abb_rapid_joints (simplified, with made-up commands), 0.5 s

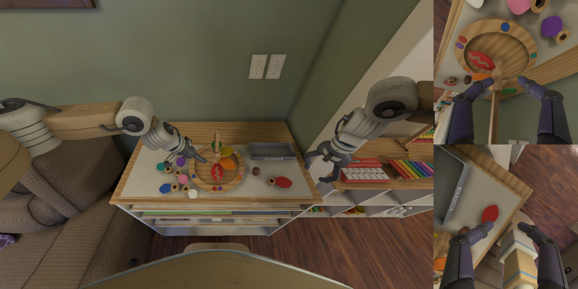R joints 107 51 -119 106 -72 6 -67, 370 -364 163, 0 0 -100, -86 -52 0, 43, tips 0 -30 146, 0 29 147. L joints 84 24 -94 102 -58 -23 26, 453 75 157, 36 -34 -87, 69 72 0, 43, tips 0 30 146, 0 -30 147. Torso joints 627. Base. Head 0 49. Camera 95 -1 634, 66 0 -75, 0 -100 0
T_ROB_R: MoveAbsJ [107.5,50.9,-119.1,106.3,-71.9,5.8,-67.5], v10, fine, tool0;
T_ROB_R: g_MoveTo 43.1;
T_ROB_R: Set_thumb [0.0,-30.3,146.5];
T_ROB_R: Set_index [0.0,29.4,146.8];
T_ROB_L: MoveAbsJ [83.5,24.5,-94.0,101.8,-57.8,-22.8,26.1], v10, fine, tool0;
T_ROB_L: g_MoveTo 43.1;
T_ROB_L: Set_thumb [0.0,30.2,145.7];
T_ROB_L: Set_index [0.0,-29.6,146.5];
Set_torso [627.5];
Set_base [0.0,0.0,0.0];
Set_head [0.1,48.7];

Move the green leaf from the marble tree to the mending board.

T_ROB_R: MoveAbsJ [107.7,50.8,-119.0,106.5,-72.1,5.8,-67.2], v10, fine, tool0;
T_ROB_R: g_MoveTo 43.3;
T_ROB_R: Set_thumb [0.0,-30.5,146.5];
T_ROB_R: Set_index [0.0,29.7,146.9];
T_ROB_L: MoveAbsJ [87.2,6.3,-93.9,89.2,-66.4,-26.9,48.8], v150, fine, tool0;
T_ROB_L: g_MoveTo 43.0;
T_ROB_L: Set_thumb [0.0,30.8,145.7];
T_ROB_L: Set_index [0.0,-30.2,146.5];
Set_torso [626.6];
Set_head [0.1,48.6];
